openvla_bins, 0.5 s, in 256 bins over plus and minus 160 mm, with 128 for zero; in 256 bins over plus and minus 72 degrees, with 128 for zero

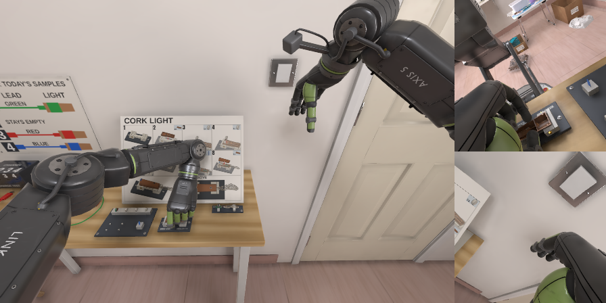R 194 -86 462, 0 86 52, -2 -52 86, 96, tips 15 -12 123, 21 106 124, 4 106 125, -13 107 122, -28 104 102. L -157 211 538, -18 88 45, 2 -45 89, 6, tips 19 -32 106, 18 -61 109, 6 -45 63, -10 -43 56, -22 -42 51. Base. Camera 1275, 0 -85 -52

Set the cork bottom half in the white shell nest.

128 128 128 128 128 128 255 128 128 128 128 128 128 128 128 128 128 128 128 128 128 128 128 128 128 128 128 128 31 128 136 131 126 119 131 128 128 130 128 128 130 128 128 129 128 128 128
